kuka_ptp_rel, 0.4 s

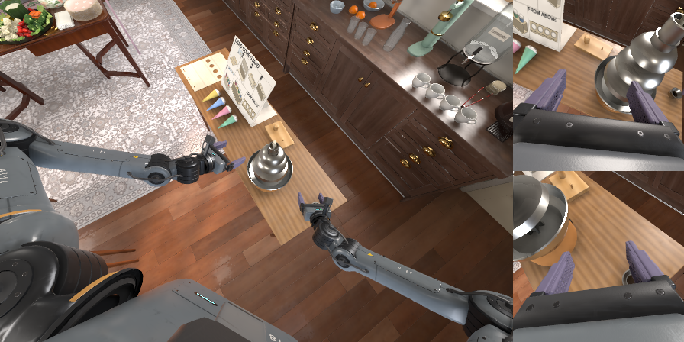R joints 61 43 -124 108 25 -44 -103, 466 -116 941, 71 31 -63, 40 -92 -1, 80. L joints 76 74 -124 129 15 -37 -105, 462 244 1075, 77 -27 -58, -33 -95 0, 94. Torso joints 589. Head 25 69. Camera 211 24 1696, 33 15 -93, 42 -91 0

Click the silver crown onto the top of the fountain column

R: PTP_REL {A1 -6.74, A2 1.51, A3 -1.07, A4 -8.83, A5 5.89, A6 5.71, A7 0.08}
